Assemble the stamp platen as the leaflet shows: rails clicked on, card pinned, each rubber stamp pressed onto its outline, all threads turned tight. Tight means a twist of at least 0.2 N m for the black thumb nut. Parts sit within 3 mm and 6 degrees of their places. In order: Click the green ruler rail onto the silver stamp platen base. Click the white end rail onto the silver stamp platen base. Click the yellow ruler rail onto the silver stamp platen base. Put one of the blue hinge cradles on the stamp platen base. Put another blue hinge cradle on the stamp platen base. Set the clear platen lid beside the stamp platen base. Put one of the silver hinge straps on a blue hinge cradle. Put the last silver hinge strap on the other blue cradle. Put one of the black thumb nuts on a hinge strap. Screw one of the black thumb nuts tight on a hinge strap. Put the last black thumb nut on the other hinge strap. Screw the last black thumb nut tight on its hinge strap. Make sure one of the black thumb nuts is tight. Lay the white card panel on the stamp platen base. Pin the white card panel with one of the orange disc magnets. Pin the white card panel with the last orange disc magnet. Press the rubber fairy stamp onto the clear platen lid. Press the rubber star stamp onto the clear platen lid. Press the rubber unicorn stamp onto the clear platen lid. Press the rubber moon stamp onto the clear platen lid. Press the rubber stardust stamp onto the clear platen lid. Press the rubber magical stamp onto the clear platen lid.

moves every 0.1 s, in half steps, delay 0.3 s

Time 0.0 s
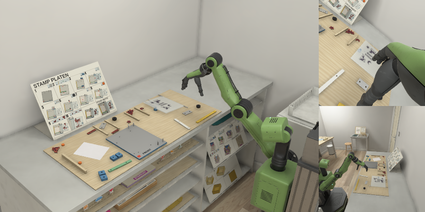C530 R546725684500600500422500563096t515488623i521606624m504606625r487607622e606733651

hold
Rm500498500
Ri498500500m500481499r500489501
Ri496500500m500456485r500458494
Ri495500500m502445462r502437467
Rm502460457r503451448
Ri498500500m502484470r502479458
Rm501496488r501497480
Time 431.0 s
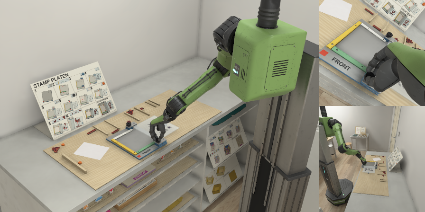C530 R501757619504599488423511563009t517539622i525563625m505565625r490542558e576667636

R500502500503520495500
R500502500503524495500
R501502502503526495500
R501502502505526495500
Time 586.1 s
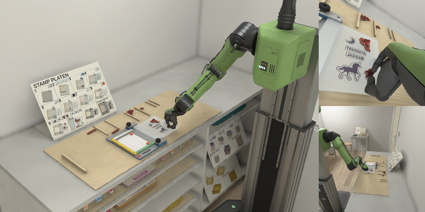C530 R517764655499600500455499589003t518533607i519559608m507545564r490543558e576696687

hold
Rt500503499
Rt500501500i500499500
Rt500499500i500501500
Rt500497500i500502500
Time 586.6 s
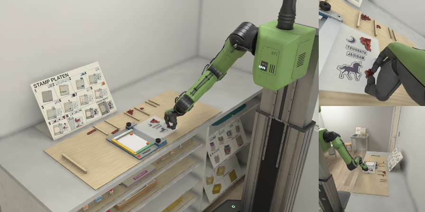C530 R517764655499600500455499589003t518534607i519559608m507545564r490543558e576696686

Rt500496500i500503499
Rt500495500i500504500
Rt500497500i499505500m500499504r500499504
Rm500499507r500498506
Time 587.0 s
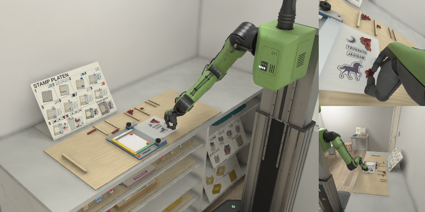C530 R517764655499600500455500589007t518531607i519561608m507545564r490543558e576696686

Rt499500500m500499507r500498506
R500496500m500500505r500499504
R500490500m499500503
R502484499501500502500
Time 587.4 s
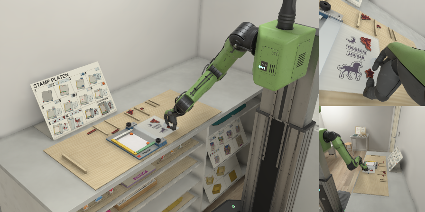C530 R517764655499600500455500589012t518528607i518566608m507544570r490541563e576696686

R504482501501500504500m500500501r500500501
R514478506500500506500m500500501
R524474512500500506500
R519482509
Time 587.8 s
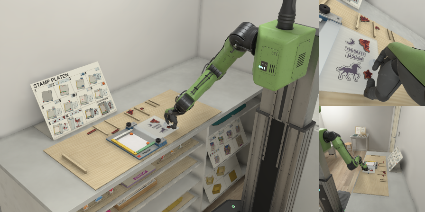C530 R517761655497600501455498589012t517528607i518566608m506544573r490540566e575695688

hold
hold
hold
hold
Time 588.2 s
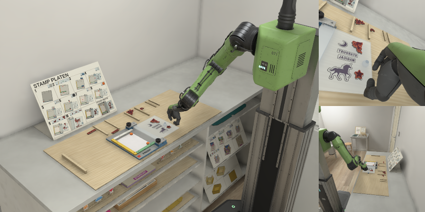C530 R521758657495600501455497589012t517528607i518566608m506544574r490540566e576691692

R496504487499500496500
R491510474498500492500
R488512466499500490500
R489510468500500492500
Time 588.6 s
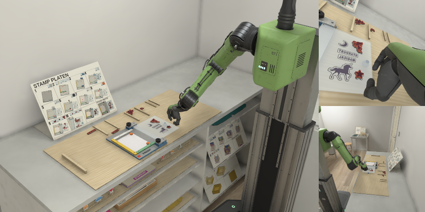C530 R520759655497600500455498589012t517528607i518566608m506544574r490540566e576693691

R493510481498500494500
R498510494
R501508502499500498500
R500508500
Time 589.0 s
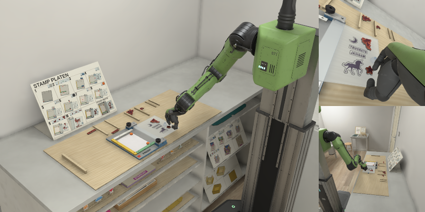C530 R518761650502600500455501589012t517528607i518566608m506544574r490540566e575699684

R499506498
R499506498
R500506500499500498500
hold
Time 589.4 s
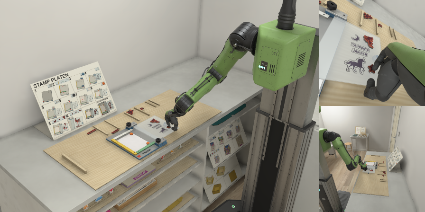C530 R518763650503600499455502589012t517528607i518566608m506544574r490540566e576699683

R500504500
hold
Ri499500501
hold
R502500499500500500500t500495500i499505502
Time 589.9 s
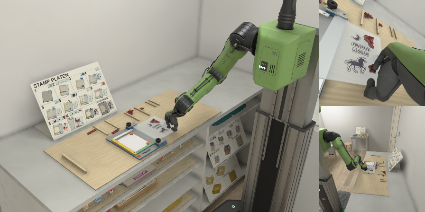C530 R518763650503600500455502589011t517528607i517566607m506544574r490540566e576699682

R502478499502500501500t498489500i498512501
R495456497504498505500i498514501
R465458487504488505500t499494500i499507500
R431474478502480501500i500500499
R404490469504476499500
R391498466501472498500
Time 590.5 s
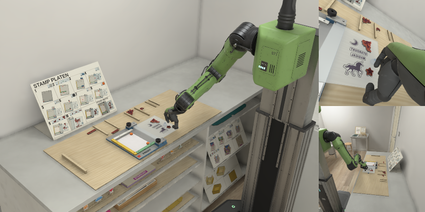C530 R513756648500600502450499586028t515518607i516579608m506544574r490540566e573698684

R387502467501470498500
R387502467501470498500
R388502469501468498500
R386500469501466498500
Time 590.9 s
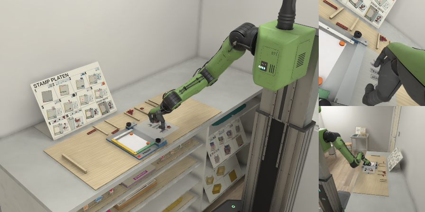C530 R493755642502600503435499576028t516517607i516577607m506544574r490540566e561700674

R386500469502466499500
R388502471500464500500
R393504472501462502500
R401504473501462504500
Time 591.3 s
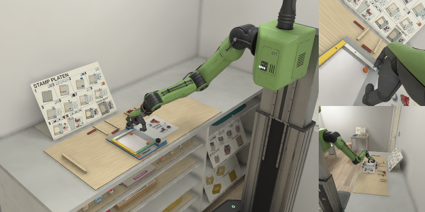C530 R465756635504600505417501555028t516517607i516577607m506544574r490540566e548700660

R419504477502468506500
R441502481502474506500
R470502490
hold
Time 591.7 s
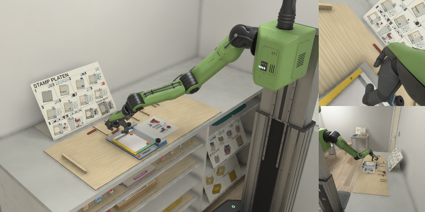C530 R447757630502600507406499535028t516517607i516577607m506544574r490540566e536695647

hold
hold
R500500500
B500500492
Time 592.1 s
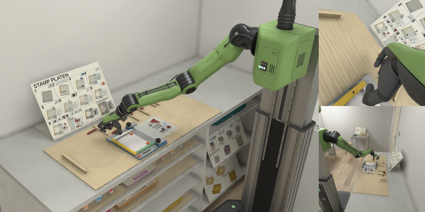C530 R443757628500600507404498529028t516517607i516577607m506544574r490540566e534694644

B500500477
R501500502 B500500460
R501500504 B500500446
R501500504 B500500437
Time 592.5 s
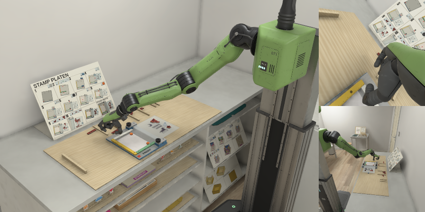C530 R443757634500600507405498532028t516517607i516577607m506544574r490540566e535694647

R501500502 B500500432
B500500431
B500500434
B500500442
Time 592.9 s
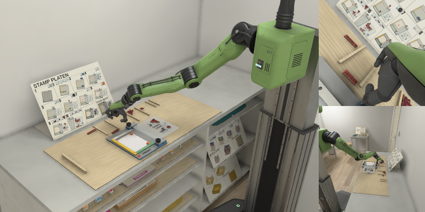C530 R450757669502600507413498548028t516517607i516577607m506544574r490540566e543694665

B500500454
B500500468
R499498496 B500500484
R498498494500498500500
